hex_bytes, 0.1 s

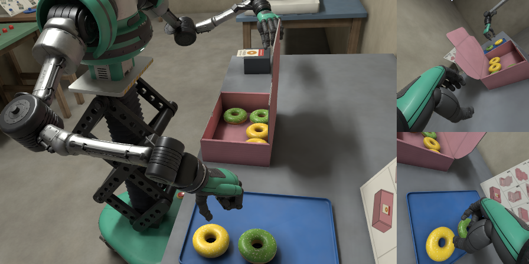R -9 543 496, 0 100 -1, 86 1 52, 25, tips 15 19 124, 15 74 125, 6 44 74, -10 41 66, -21 39 60. L 209 459 1205, 5 86 -50, -8 50 86, 50, tips 15 -14 124, 21 -79 125, 4 -79 126, -13 -80 122, -28 -82 109. Base. Camera 1442, -6 56 82, 99 10 0

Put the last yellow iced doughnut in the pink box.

7FE8078BC800800800BCA8008008008008008008008008008008008008008008008008008008008008007B8800800800800800800800800800800800800800800800800800800
